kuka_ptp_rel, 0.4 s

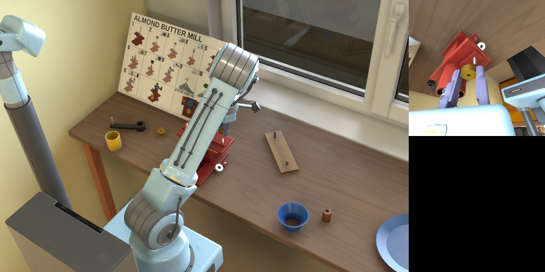R joints 15 41 37 109 -41 52 -127, 519 108 154, -10 6 -99, -51 -86 -1, 27. Torso joints 498. Camera -475 -620 1295, 56 46 -68, 58 -81 -7

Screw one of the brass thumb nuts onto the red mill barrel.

PTP_REL {A1 0.22, A2 -0.09, A3 -0.23, A4 1.87, A5 -0.15, A6 -1.97, A7 0.95}
GRIP(1.0)
